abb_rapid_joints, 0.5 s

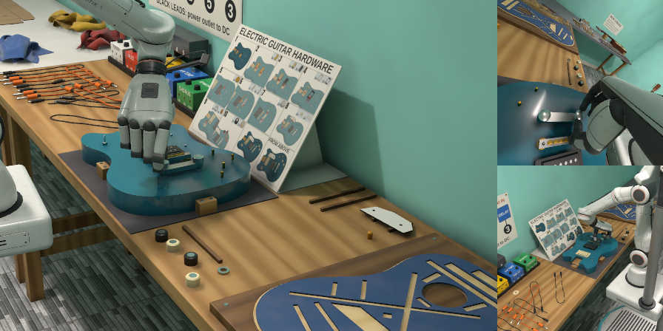R joints -2 -1 127 -63 92 104, 411 -127 863, -1 -3 -100, -41 -91 3, 13, tips 25 42 154, 25 91 156, 9 61 102, -14 57 88, -30 56 81. Torso joints 381. Base. Camera -66 -1515 1520, 40 82 -41, 90 -43 2
MoveAbsJ [-1.5,-1.1,126.5,-62.6,91.6,104.1], vmax, fine, tool0;
g_MoveTo 13.0;
Set_thumb [24.8,41.8,154.4];
Set_index [24.7,91.0,156.4];
Set_middle [8.8,61.4,102.1];
Set_ring [-14.0,57.4,88.2];
Set_little [-30.4,55.6,80.8];
Set_torso [380.6];
Set_base [0.0,0.0,0.0];

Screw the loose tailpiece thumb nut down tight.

MoveAbsJ [-2.9,-3.6,129.1,-62.3,92.3,104.8], vmax, fine, tool0;
g_MoveTo 12.9;
Set_thumb [24.7,41.4,154.9];
Set_index [24.7,90.9,156.4];
Set_middle [8.6,61.6,105.0];
Set_ring [-14.0,57.4,92.9];
Set_little [-30.3,55.4,84.3];
Set_base [-0.1,-0.1,0.0];
